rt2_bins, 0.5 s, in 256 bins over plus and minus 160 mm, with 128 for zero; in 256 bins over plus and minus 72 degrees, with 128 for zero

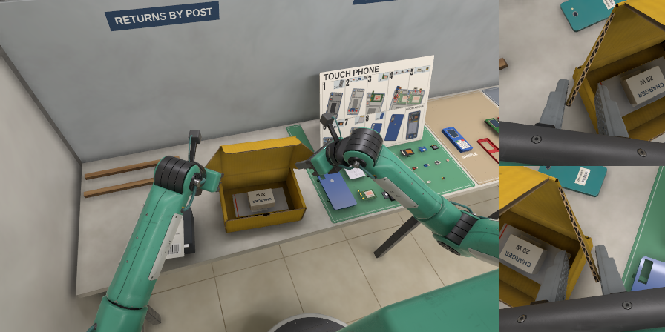R 573 -26 974, 52 30 -80, 49 -87 -1, 31. L 591 241 973, 47 -38 -80, -60 -80 3, 30. Base. Camera 133 290 1642, 56 -19 -81, -27 -96 4

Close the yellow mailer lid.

0 129 121 125 140 114 162 94 130 134 126 115 116 95 92 128 128 128
